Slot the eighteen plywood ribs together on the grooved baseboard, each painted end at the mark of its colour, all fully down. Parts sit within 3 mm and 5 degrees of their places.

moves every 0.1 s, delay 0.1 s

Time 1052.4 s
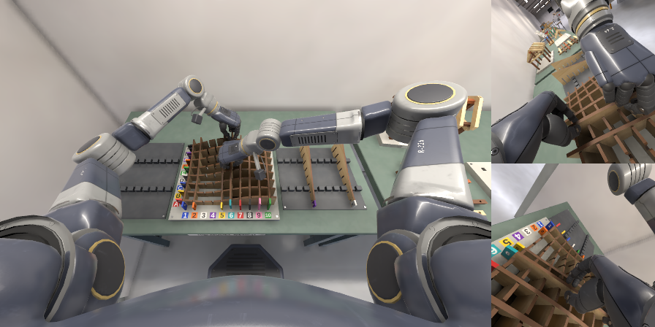C557 R485630337496597525400497496013t515533624i524561625m507561625r490540561l478539554e583550315 L485625366502600495400502501000t516462624i517446626m507455563r490457556l478458551e413579310 E500557

Rt500499501l500500503
R500498498i500499500r500500503l500500503
R500491496t500504499i499497499m500498499r500500501l501500501
R500484493500501499500t500503500i500497500m500497500r500500502l501500501
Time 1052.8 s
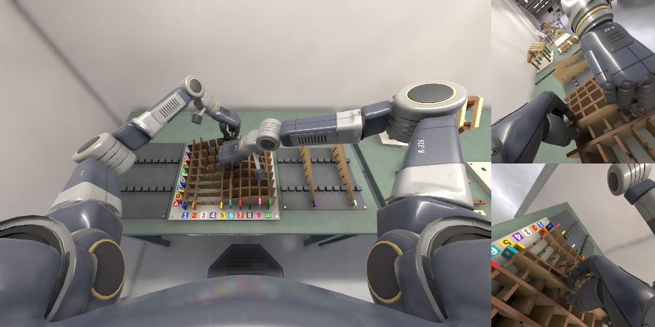C557 R485630337496597525400497495013t515532625i524560626m506561625r490541565l478539559e583550315 L485625366502600495400502501000t516462624i517446626m507455563r490457556l478458551e413579309 E500557

R500490484500502499500t500505498i500498499m500498499r500499500e496483500
R500500475501502499500t500501500i500498500m500498500r500500501e494487501
R500506471501502498500t500501500m500499500
R501507471500502498500t500506498i499497499m500497499r500500498l500500498 Lt504482493
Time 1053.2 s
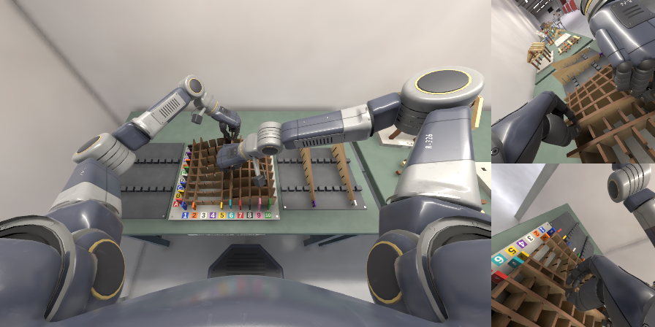C557 R485627329498597526400498498006t515537623i524557625m506558625r490540566l479539559e582544315 L485625366502600495400502501000t516462624i517446626m507455563r490457556l478458551e413579310 E500557

R501509477500502499500t500502501i500496501m500496501r501500500l500500501
R501511485t500502501i500497501r500500501l500500501 L501500499
R500512492i501496501m500497501r500500501 L501504499
R500512497t500503501i500496500m500495500 L501508499
